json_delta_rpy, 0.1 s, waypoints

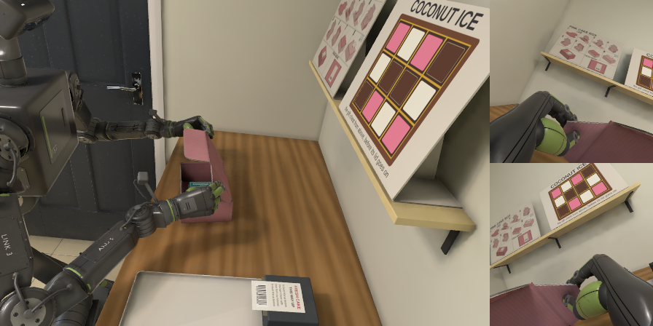R 520 -88 166, 59 78 -18, 75 -45 48, 0, tips 15 37 124, 22 49 125, 8 50 124, -10 43 56, -22 42 51. L 507 220 168, 64 -74 -18, -71 -50 -50, 0, tips 14 -38 123, 23 -50 124, 5 -51 126, -10 -42 56, -22 -41 51. Base. Camera 445 -849 706, 16 84 -51, 99 -13 10

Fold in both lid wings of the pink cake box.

{"right": {"position": {"x": 1.8, "y": 0.6, "z": 2.0}, "rotation": {"roll": 3.2, "pitch": 6.7, "yaw": -5.6}, "thumb": {"thumb_x": 4.0, "thumb_y": 26.8, "thumb_z": -11.9}, "index": {"index_x": -1.8, "index_y": -11.2, "index_z": -4.9}, "middle": {"middle_x": -2.9, "middle_y": -9.6, "middle_z": -5.6}, "ring": {"ring_x": -0.1, "ring_y": 0.2, "ring_z": -0.1}, "little": {"little_x": 1.2, "little_y": -1.8, "little_z": 1.4}}, "left": {"position": {"x": 2.1, "y": 0.1, "z": 1.6}, "rotation": {"roll": -3.2, "pitch": 6.5, "yaw": 5.6}, "thumb": {"thumb_x": 3.7, "thumb_y": -24.7, "thumb_z": -11.5}, "index": {"index_x": -2.2, "index_y": 8.8, "index_z": -5.2}, "middle": {"middle_x": 0.3, "middle_y": 15.6, "middle_z": -9.0}, "ring": {"ring_x": -0.1, "ring_y": -0.7, "ring_z": -0.7}, "little": {"little_x": 0.1, "little_y": -0.6, "little_z": -0.7}}, "base": {"forward": -0.2, "left": -0.2, "turn_left": 0.0}}
